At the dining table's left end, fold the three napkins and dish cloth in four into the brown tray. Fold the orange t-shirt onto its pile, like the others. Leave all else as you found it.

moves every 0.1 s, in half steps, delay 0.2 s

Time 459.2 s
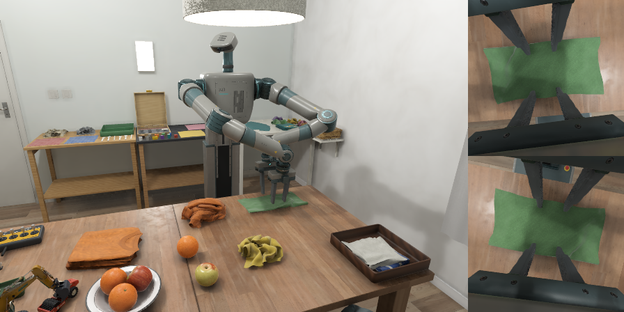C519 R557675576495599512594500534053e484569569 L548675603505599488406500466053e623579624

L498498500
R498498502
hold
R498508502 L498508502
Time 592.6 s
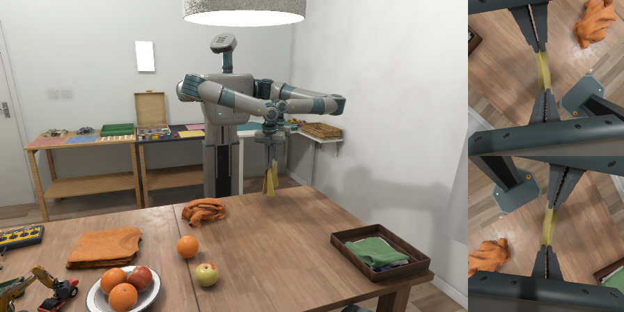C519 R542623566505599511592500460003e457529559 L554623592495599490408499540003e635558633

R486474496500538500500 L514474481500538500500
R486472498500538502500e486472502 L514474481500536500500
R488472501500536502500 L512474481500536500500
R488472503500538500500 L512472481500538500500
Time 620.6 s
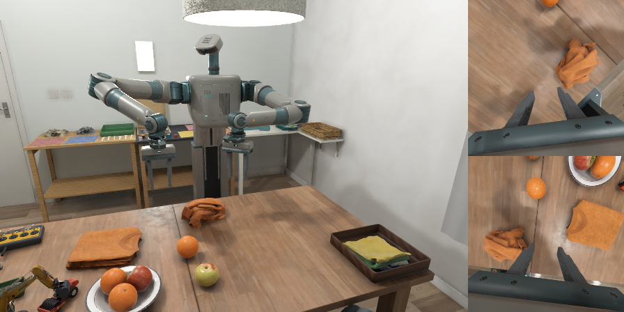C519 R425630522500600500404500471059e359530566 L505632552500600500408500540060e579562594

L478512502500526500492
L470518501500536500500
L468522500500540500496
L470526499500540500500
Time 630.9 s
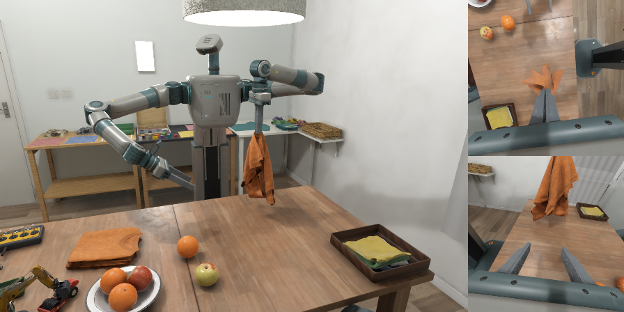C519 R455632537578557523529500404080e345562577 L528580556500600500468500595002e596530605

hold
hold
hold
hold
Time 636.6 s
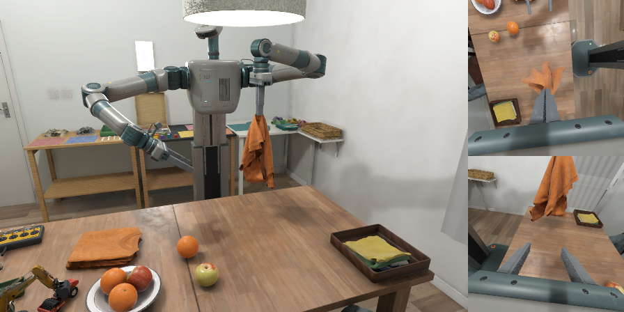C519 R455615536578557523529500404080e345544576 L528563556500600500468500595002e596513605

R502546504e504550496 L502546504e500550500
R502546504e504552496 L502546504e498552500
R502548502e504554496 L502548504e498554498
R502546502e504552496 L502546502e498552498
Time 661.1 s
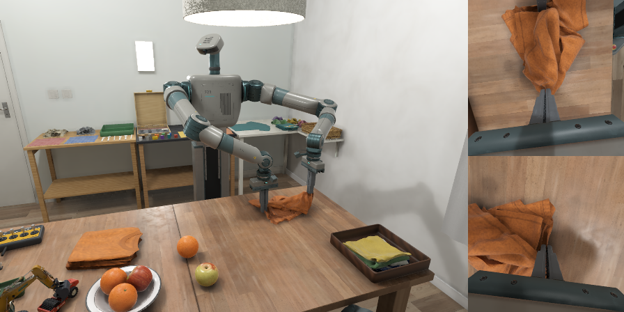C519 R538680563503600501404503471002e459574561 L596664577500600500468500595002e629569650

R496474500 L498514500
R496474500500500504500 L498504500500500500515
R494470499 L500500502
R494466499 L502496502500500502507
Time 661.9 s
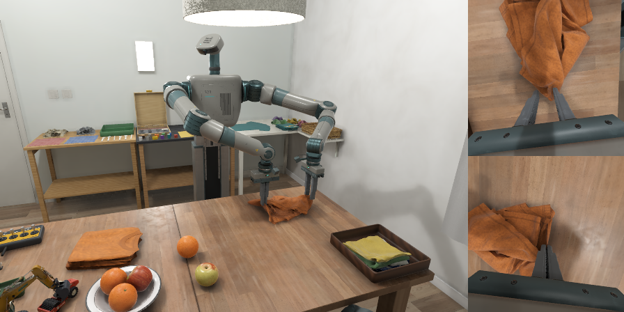C519 R537669562499600501406500467002e459567559 L597667577496600499468500595045e630570652

R494422497500472500500 L536432516492502519500
R494416497500472500500 L536428516494502521508
R494414497500470500500 L529436513494502521500
R494416495500470500500 L519446510494504521500
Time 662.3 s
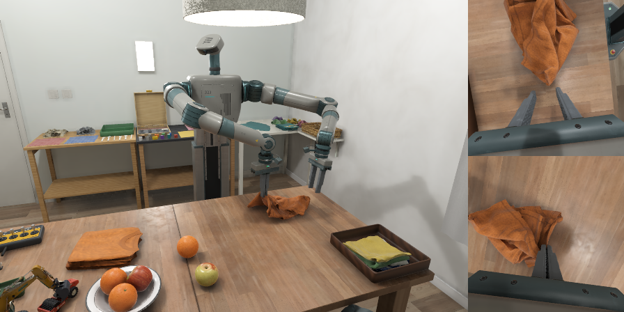C519 R537656562500600500413500451002e457558557 L603656579484599494469500595060e634565662

R492418495500468500500 L508462505492502521500
R491418495500464500500e493450493 L498474502491502523504
R489418495500462500500e487450494 L490480501491500523500
R487418494502460500500e490448497 L488484501493500523500
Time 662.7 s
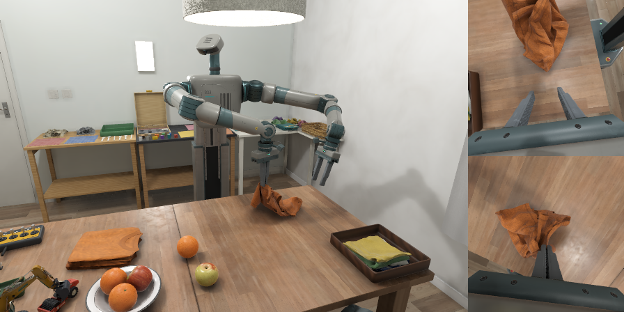C519 R536642560500600500424500435002e454549555 L606649580471595491471501596064e636563669

R485418492502460502500e486454496 L486484500493500525500e501506508
R483418492500460500500 L486486498493500525504
R481416492500460500500 L486484498491500525500
R479418492500460500500 L486488500491500525500
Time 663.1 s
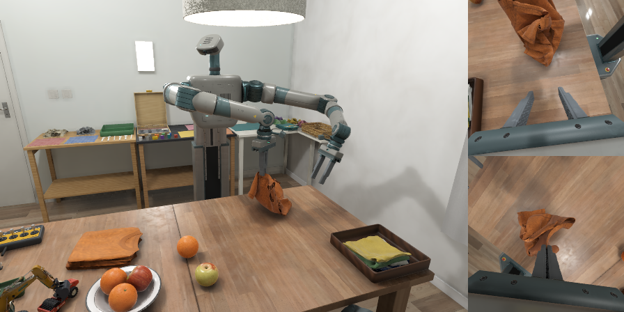C519 R534625559500600500445500417002e451540554 L604646580455588486471500596068e636564671

R479420494500460500500 L484490500491500525500
R477420493500460500500 L486490498491500523504
R477424493500460500500e480460500 L484494500494500521500
R475424493500460502500e480458502 L482494500494500519500
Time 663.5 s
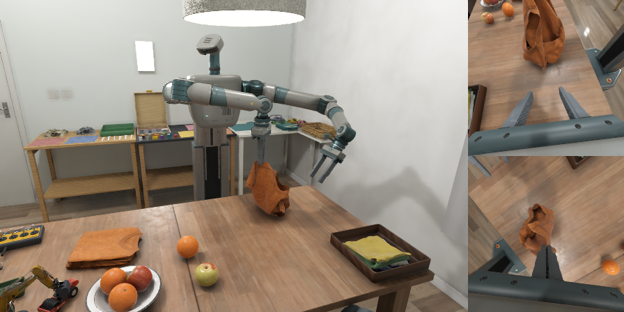C519 R531613557500600500464500407002e446533553 L602645580444581483471500596072e636566673

R473426491500460502500e480462502 L480498500494500519500
R471428491500460500500e476470499 L478498498494500519504
R469430490502462500500e472472499 L476500497494500519500
R465430490502462500500e472474499 L476502497494500517500
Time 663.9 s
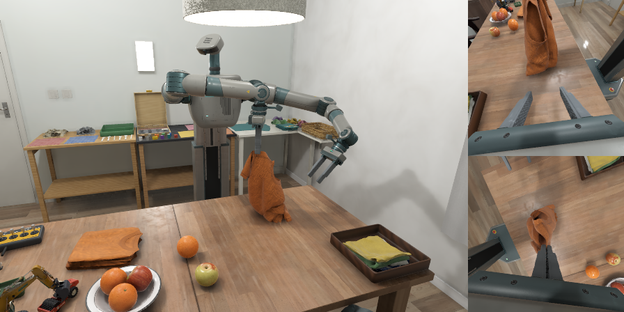C519 R526599555499600500491500400002e441525554 L599645579433572480471500596076e635569674

R463430492500460500500e472472501 L472504497494500517500
R461432490500460500500e470472501 L472506497494500517504
R461432490500460500500 L470506495494500519500
R461438490500462500500 L472508497494500517500
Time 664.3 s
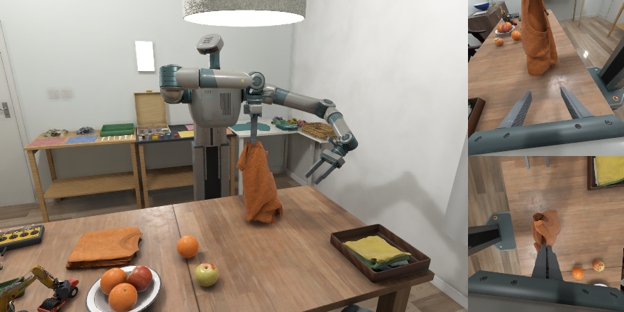C519 R520587553500600500515500401002e435520553 L594646578426563477471500596080e635572673

R473456493500474500500 L480506498495500511500
L488502501497500506500
R494492501
hold
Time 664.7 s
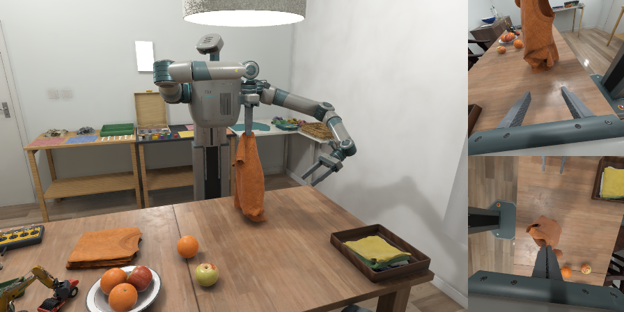C519 R516580552500600500529500404002e431517554 L591647578422558476471501596080e634576673

hold
hold
hold
R496498502
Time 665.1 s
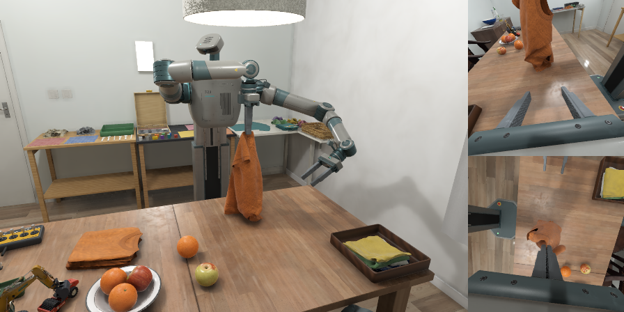C519 R516580552499600500529501404002e431517554 L591647578422557476471500596080e633576673

L496498502
hold
R496498504
hold
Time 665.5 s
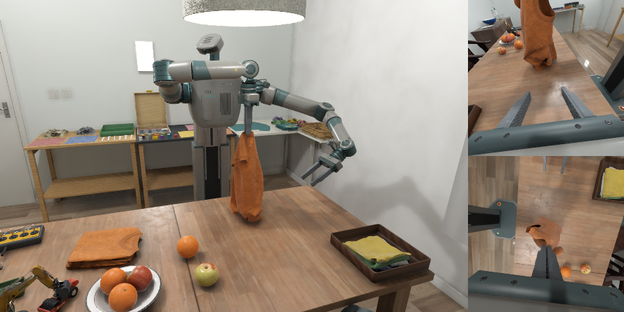C519 R516580552499600500529501404002e430517554 L591647578422557476471500596080e633576673

hold
hold
hold
hold
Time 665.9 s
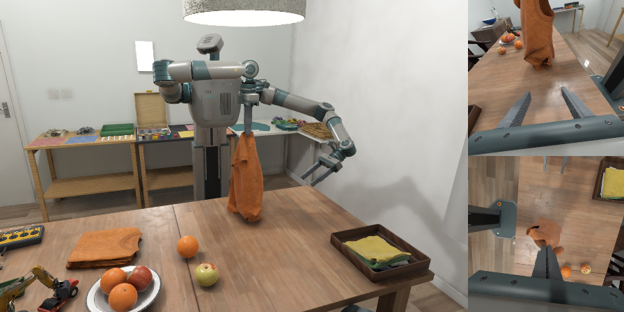C519 R516580552500600500529501404002e430517554 L591647578422557476471500596080e633576673

hold
R498494502 L498492502
R498484502e506488501 L498482502e499488494
R498470502e506472501 L498468502e499472494
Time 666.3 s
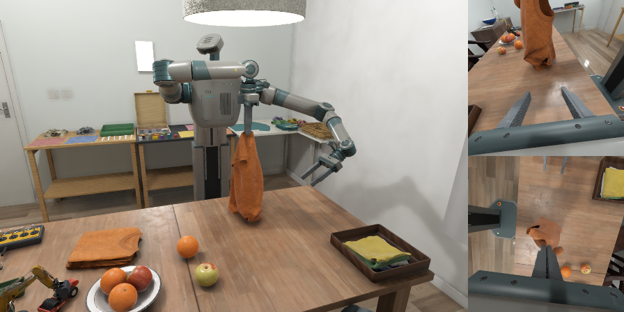C519 R516580552499600500528501404002e430516554 L591647578422557476471500596080e633576673

R496454502e506456501 L496454502e499458494
R496442502e506450501 L496440502e498450496
R496432502e506444501 L498432502e500446496
R496436502e506446501 L498436502e498446496
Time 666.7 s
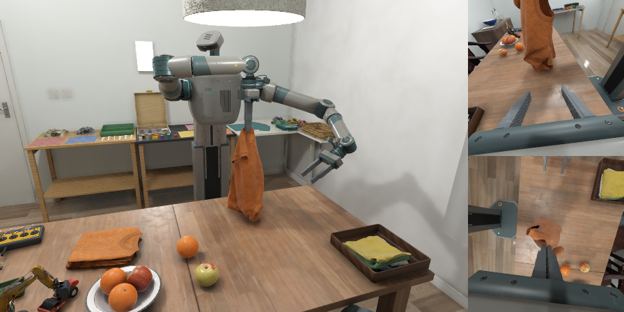C519 R516573552499600500529501404002e430510554 L591640578422557476471500596080e634569673

R498440502e506448501 L498440502e499448494
R498446502e506450501 L498444502e499450494
R498450502e506454501 L498448502e499454494
R496450502e506456501 L498450502e499458494
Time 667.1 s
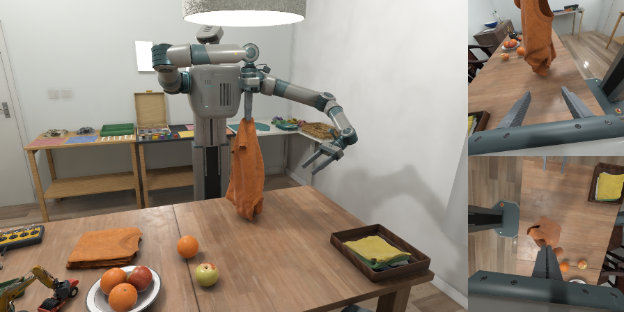C519 R516563552499600500528501404002e430500554 L591630578422557476471500596080e634559673

R496454502e506460499 L498454502e497460492
R496450502e506456499 L498450502e497456492
R498448502e506452499 L498448502e497452492
R498446502e506450499 L496446502e497450492
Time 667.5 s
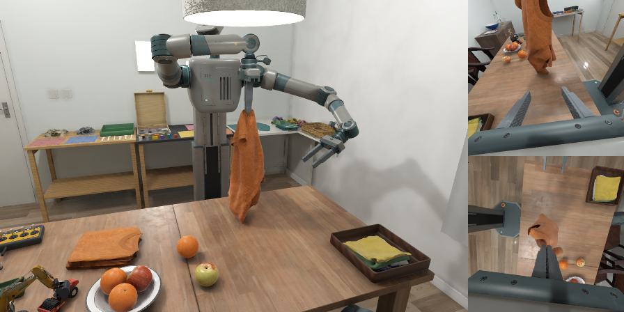C519 R516554552499600500529501404002e430491554 L591621578422557476471500596080e634551673

R498452504e506452499 L496452502e497452490
R496464504e504462498 L496464502e495462489
L498478502
R496490502
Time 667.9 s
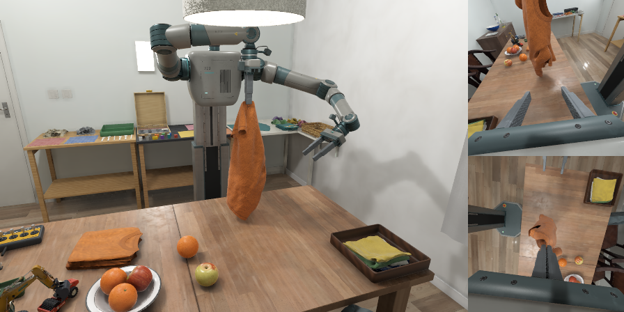C519 R516546552499600500529500404002e430482554 L591613578422557476471500596080e634542673

hold
hold
hold
hold
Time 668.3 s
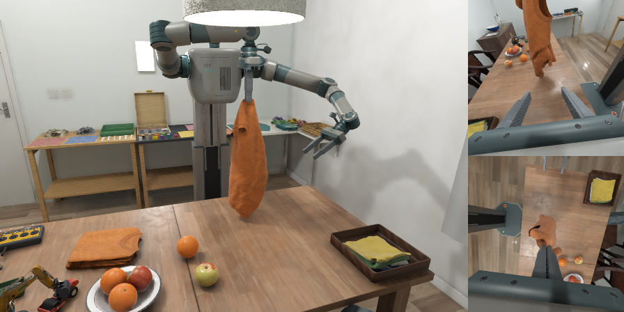C519 R516545552499600500528501404002e430481554 L591612578422557476471500596080e634541673

hold
R496498502
hold
hold
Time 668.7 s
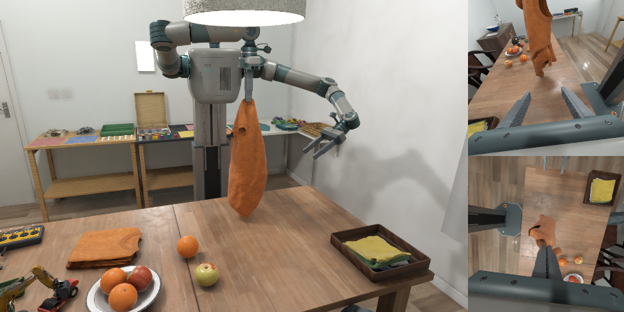C519 R516545552499600500529501404002e430481554 L591612578422557476471500596080e634541673

hold
hold
hold
hold
hold
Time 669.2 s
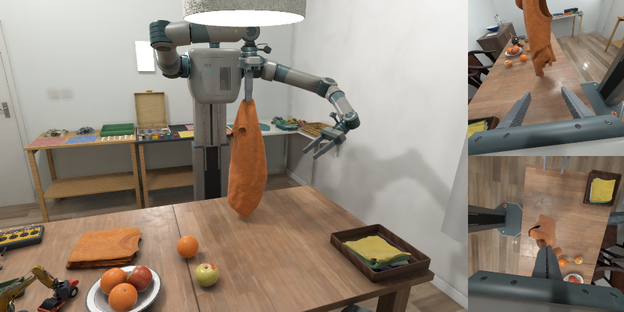C519 R516545552499600500529501404002e430481554 L591612578422557476471500596080e634541673

hold
R498496502500510500500 L496496500500500502500
R498496502500522500500 L494494499
R498498502500530500500 L492494499500500502500
R496498502498532500500 L492494501498500502500
R496498504498534500500 L492494501498500504500
R496496504500534500500 L492492501
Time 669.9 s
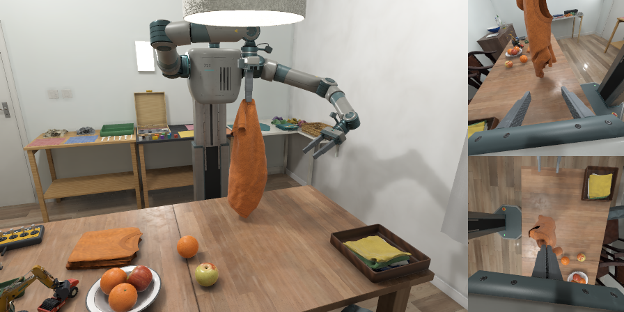C519 R516545552499600501516501401002e430481554 L591612578421556476471500596080e634541673

R496496504500534500500 L492492499500500504500
R498496502500534500500 L492494499500500504500
R498496502500534500500 L492494499
R498498502500534498500e504494502 L492494501500500504500
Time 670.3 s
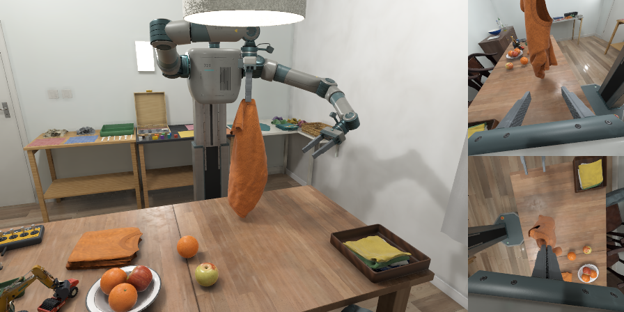C519 R516545552499600500495500400002e430480554 L590611577420554475471500596080e633542673

R496498502500534498500 L492492501
R496498502500534500500 L492494501498500504500
R496496502500534500500 L492492499
R498496502500534500500 L492494499
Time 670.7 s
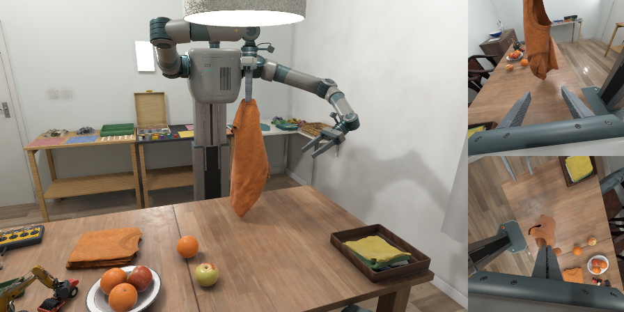C519 R516545552500600500472500404002e430478555 L589610577418552475471500596080e633542673

R498496502500534500500 L492492499500500504500
R496496504500534500500 L492492501
R496498504500534500500e504490504 L492492501500500504500
R496498502498534500500 L492494499
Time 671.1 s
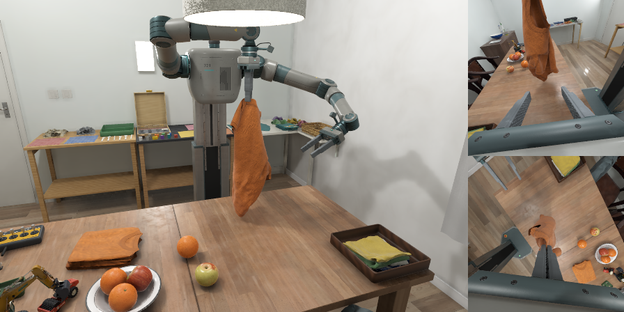C519 R516545552499600501455500411002e430477555 L588610577418551475471500596080e633543672

R496498502500532500500 L492494499498500504500
R498496504500532498500 L492494499
R498496502500534498500 L494494501498500504500
R496496502500534500500 L492492501
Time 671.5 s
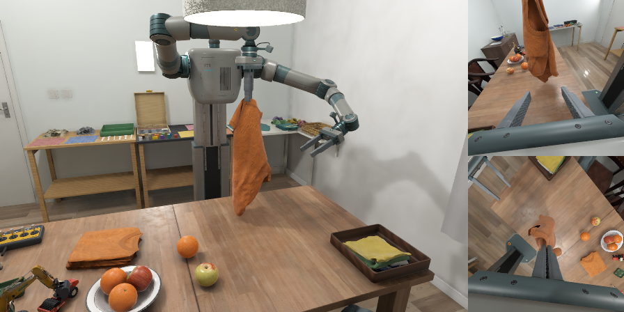C519 R516545552500600500436500423002e430475556 L587609576416549475471500596080e633543672

R496498502500534500500 L492492501500500504500
R496498502500534500500 L492492499
R498498502498534500500 L492494499500500504500
R498496502498534500500e506488505 L492494499
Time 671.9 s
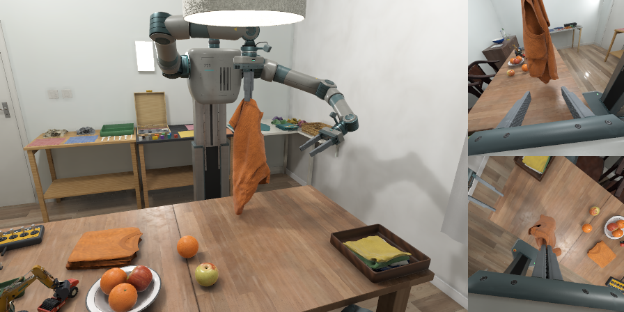C519 R516545552500600501423500436002e430474556 L586608576415547474471500596080e633544672

R498496504500534500500 L492494501498500504500
R496496504500534500500 L492492501
R496498504500534500500 L492494501500500504500
R496498502500534498500 L492492499500500504500
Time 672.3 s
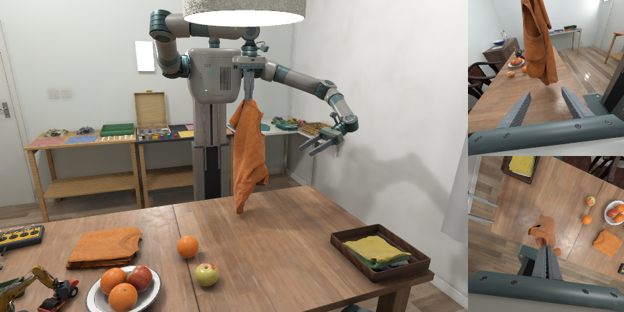C519 R516545552499600500410500456002e430472557 L585607576414545474471500596080e632544672

R496498502500534498500 L492494499
R496498502500534500500 L492492499498500502500
R496496502500532500500 L492492501498500504500
R498496502500532500500e507490507 L492494501
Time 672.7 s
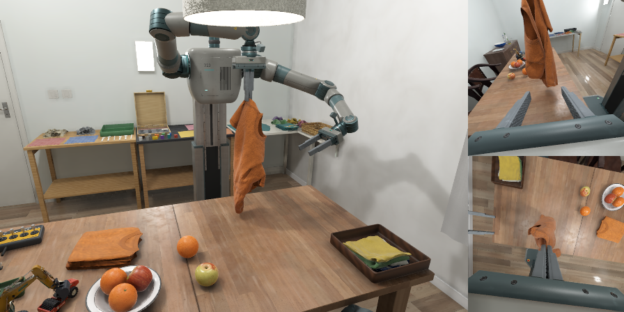C519 R516545552500600500404500473002e430471557 L584607576414543474471500596080e632545672

R498496502500534500500 L492494501500500504500
R498498502500534500500 L492494499
R496496502498534500500 L492492499500500504500
R496498502498534500500 L492494499
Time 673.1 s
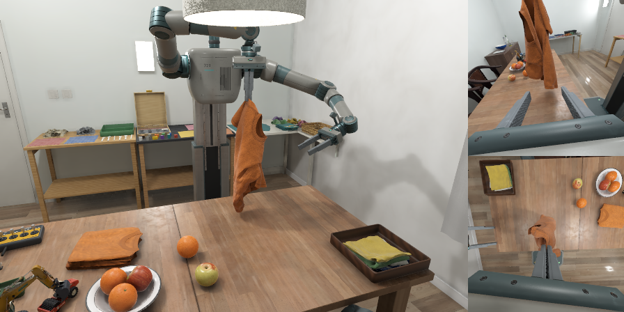C519 R516544552500600500400500496002e431469558 L583606575413541474471500596080e632545672

R496498504500534500500 L492494501498500504500
R496498504500534498500 L492494501
R498496502500534498500 L492492501498500504500
R498496502500532500500 L492492499e494514495
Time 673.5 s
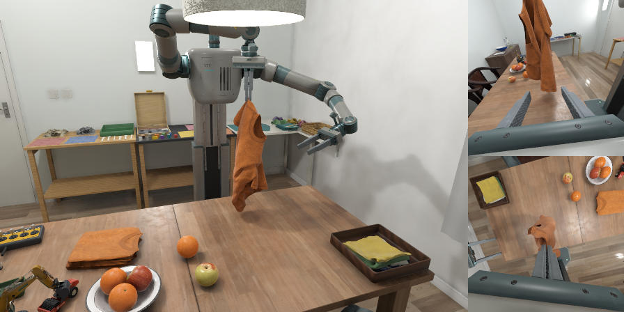C519 R516545552500600500401500516002e431467559 L583605575412539473471500596080e632546672

R496498502500522500500 Le494514495
R496498502
hold
hold
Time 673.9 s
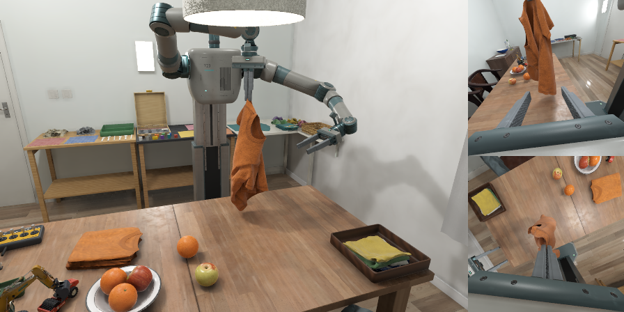C519 R516544552500600500405500530002e431466560 L582605575411537473471500596080e631548672

hold
hold
hold
hold
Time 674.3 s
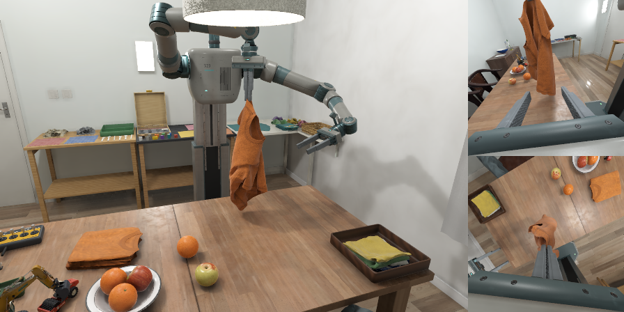C519 R516544552500600500405500531002e431466560 L582605575411537473471500596080e631548672

hold
hold
hold
hold
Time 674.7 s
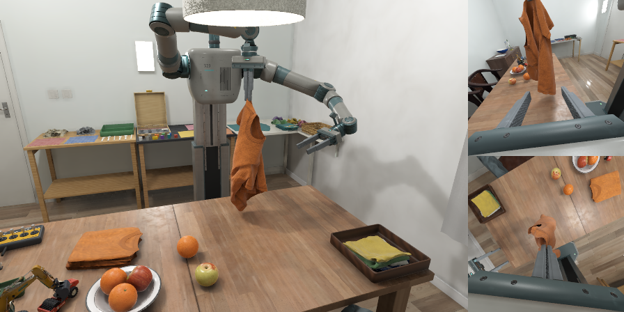C519 R516544552500600500405500531002e431466560 L582605575411537473471500596080e631548672

hold
hold
hold
hold
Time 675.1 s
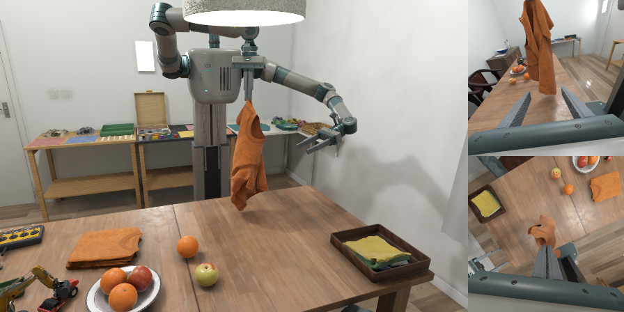C519 R516544552500600500405500531002e431466560 L582605575411537473471500596080e631548672

hold
hold
hold
hold
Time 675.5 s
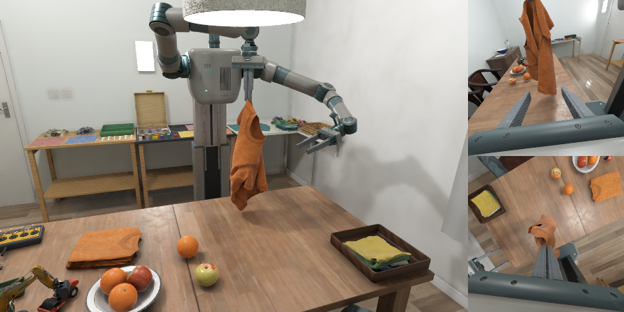C519 R516544552500600500405500531002e431466560 L582605575411537473471500596080e631548672

hold
hold
hold
hold
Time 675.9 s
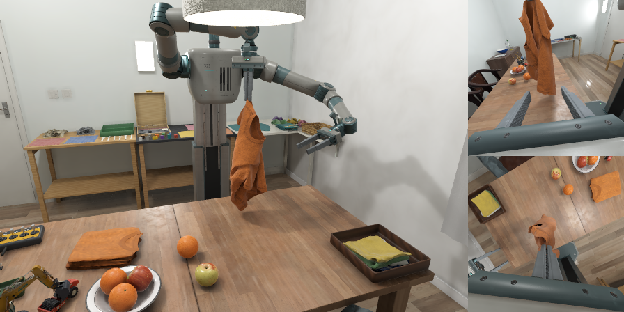C519 R516544552500600500405500531002e431466560 L582605575411537473471500596080e631548672

hold
hold
hold
hold
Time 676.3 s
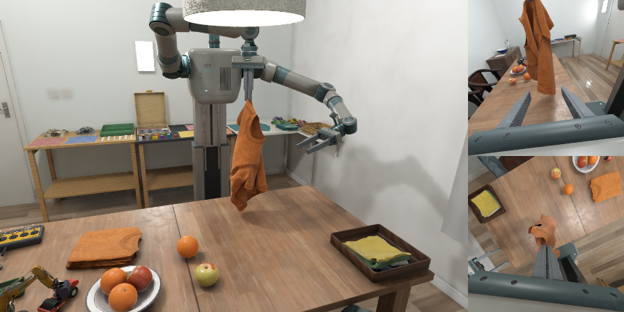C519 R516544552500600500405500531002e431466560 L582605575411537473471500596080e631548672

hold
hold
hold
hold
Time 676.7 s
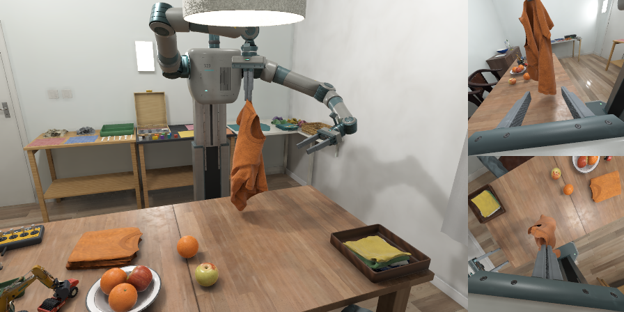C519 R516544552500600500405500531002e431466560 L582605575411537473471500596080e631548672

L482484480500502504497
L468470460499504510500
L458462445497506512500e475532439
L454462442497508512497e467544436
L454464444496508514500
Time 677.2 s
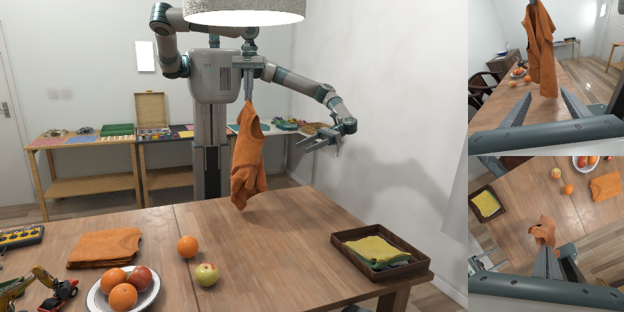C519 R516544552500600500405500531002e431466560 L577600568409532475473500596074e629550667

R498498504 L453466448496506514500
L455468455496506514500e465532440
L452470458496506514496e462534443
L450476464496506514500e462536447
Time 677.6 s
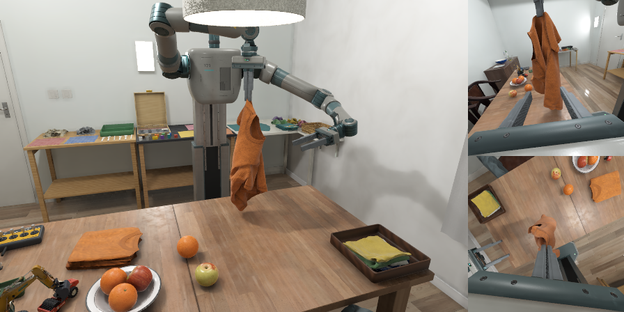C519 R516544552500600500405500531002e431466560 L570595559406525478477500597074e624556657

L449480468497506512500e461534451
L449484472497504510500
L448486476497504506500
L448490480499502506500
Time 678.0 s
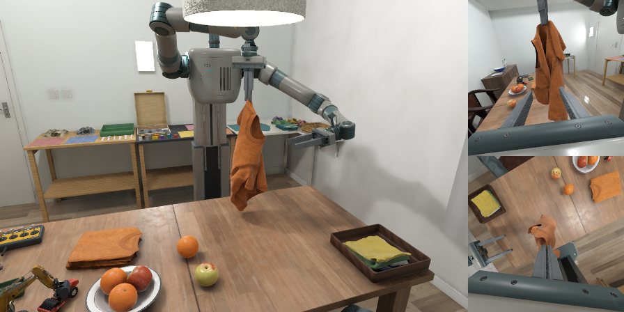C519 R516544552500600500405500531002e431466560 L562592553403518481481500598070e618562649

L446488482500502504497
L448490482500502504500
L448492482498502504500
L448494482498502504500
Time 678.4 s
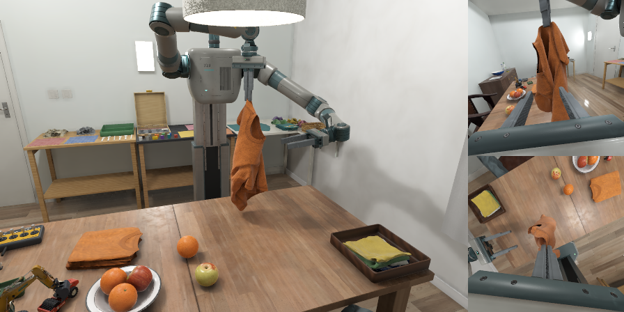C519 R516544552500600500405500531002e431466560 L553590550403515483483499598067e614565645

L447494484500502504500e477510471
L447494484500502504500e479508471
L451494486500502504500e479508473
L465494492
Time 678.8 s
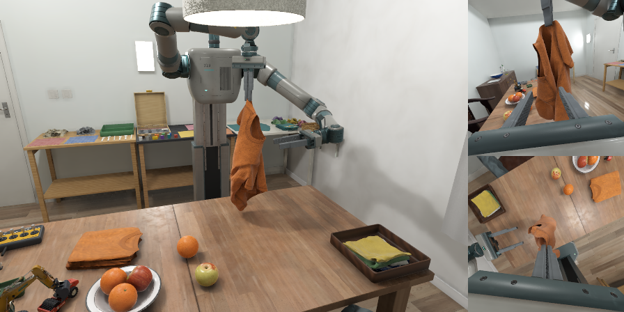C519 R516544552500600500405500531002e431466560 L544590546402512484484500599067e611567641

L480496498
hold
L496498502
hold
